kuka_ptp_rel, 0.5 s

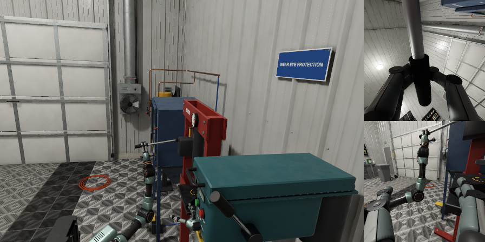R joints 102 -24 23 -79 90 -149, 495 220 24, -48 88 7, 88 48 3, 126, tips 0 -75 146, 12 74 147, -12 74 147. L joints 96 48 79 -66 -33 18, 266 692 306, -20 62 76, -5 77 -64, 0, tips 0 2 142, 12 -3 144, -12 -3 142. Torso joints 142. Camera 252 -924 901, 19 95 -25, 98 -18 4

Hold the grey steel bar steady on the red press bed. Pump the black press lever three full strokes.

R: PTP_REL {A1 -0.04, A2 0.01, A3 0.13, A4 -0.01, A5 -0.01, A6 0.09}
L: PTP_REL {A1 3.53, A2 -1.50, A3 -1.71, A4 3.75, A5 2.47, A6 -6.97}
